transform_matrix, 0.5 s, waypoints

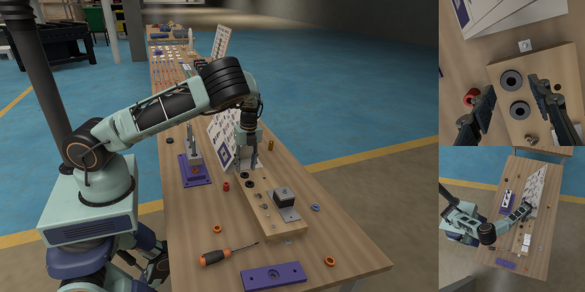R 514 167 92, 0 0 -100, 100 -1 0, 53. Base. Camera 194 -592 699, 22 82 -53, 96 -26 0
matrix: 0.011 1.000 0.002 0.514 1.000 -0.011 -0.002 0.167 -0.002 0.002 -1.000 0.092; gripper: 0.053
base: 0.000 0.000 0.000

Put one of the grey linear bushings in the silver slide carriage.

matrix: 0.010 1.000 0.002 0.513 1.000 -0.010 -0.001 0.169 -0.001 0.002 -1.000 0.065
